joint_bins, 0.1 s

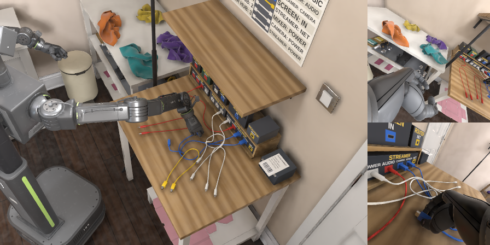R joints 89 53 -129 53 73 -69 138, 526 -616 20, 23 -13 -97, -51 -86 0, 7, tips 13 28 104, 20 48 105, 5 48 105, -8 34 48, -18 34 44. L joints 93 74 -102 129 94 -31 81, 430 122 190, -21 -86 -47, -91 0 41, 9, tips 14 -24 91, 14 -56 92, 5 -37 62, -8 -34 55, -18 -33 50. Torso joints 666. Base. Camera -426 -1035 1395, 55 29 -78, 52 -86 4

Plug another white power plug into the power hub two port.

135 133 128 138 124 125 127 0 128 128 128 128 128 128 128 128 128 128 128 128 128 128 128 128 128 128 128 128 128 128 30 128 128 128 128 128 128 128 128 128 128 128 128 128 128 128 128 128 128 128
